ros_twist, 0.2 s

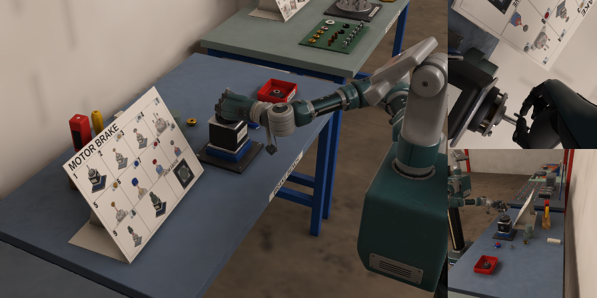R 640 -336 967, 64 -76 -13, 77 64 3, 0, tips 18 36 106, 19 54 108, 7 44 66, -10 41 59, -21 41 54. Base. Camera -56 936 1803, 40 -72 -57, -88 -48 -2

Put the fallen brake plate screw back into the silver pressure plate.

twist: {linear: {x: -0.002, y: 0.014, z: -0.026}, angular: {x: 0.04, y: -0.05, z: 0.00}}
gripper: {position: 0.000}
thumb: {thumb_x: 0.000, thumb_y: 0.000, thumb_z: 0.000}
index: {index_x: 0.000, index_y: 0.000, index_z: 0.000}
middle: {middle_x: 0.000, middle_y: 0.000, middle_z: 0.000}
ring: {ring_x: 0.000, ring_y: 0.000, ring_z: 0.000}
little: {little_x: 0.000, little_y: 0.000, little_z: 0.000}
cmd_vel: {linear: {x: 0.000, y: 0.000}, angular: {z: 0.00}}
